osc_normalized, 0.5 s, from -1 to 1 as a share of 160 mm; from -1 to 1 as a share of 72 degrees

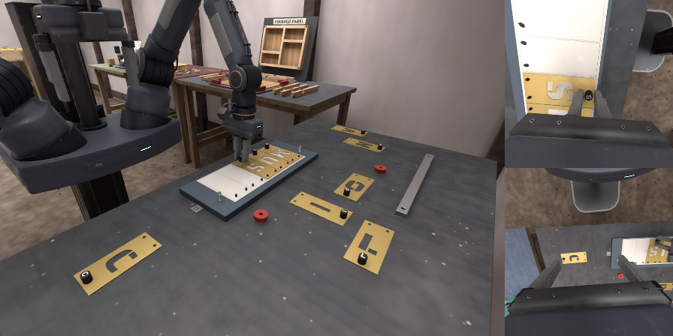R 382 -99 279, 0 0 -100, 0 100 0, 110. L 428 221 34, -1 -9 -100, -100 3 0, 21. Base. Camera 880 -293 372, -55 68 -48, 78 63 0

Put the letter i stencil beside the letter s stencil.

[0.000, 0.000, 0.000, 0.000, 0.000, 0.000, -1.00, -0.001, 0.001, 0.118, 0.000, 0.000, 0.000, 0.57, 0.000, 0.000, 0.000]
